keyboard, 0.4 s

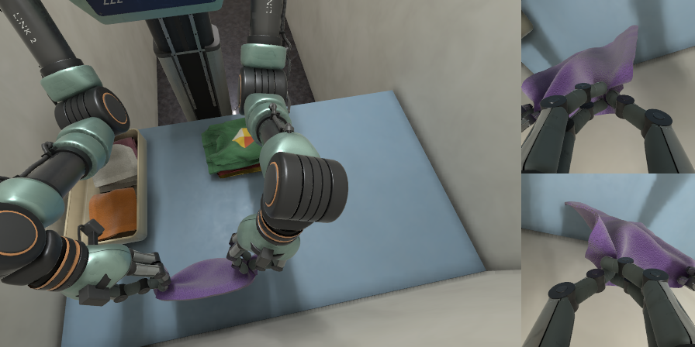R -182 462 -3, 37 92 -14, 79 -24 56, 0, tips 0 0 143, 12 0 143, -12 8 147. L -18 461 29, -26 93 -26, 93 18 -31, 0, tips 0 6 145, 12 -9 146, -12 -7 148. Base. Camera 760, 0 92 40, 100 0 0

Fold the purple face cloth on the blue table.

R> d4 L> d4 f1 B 1 2 0.1
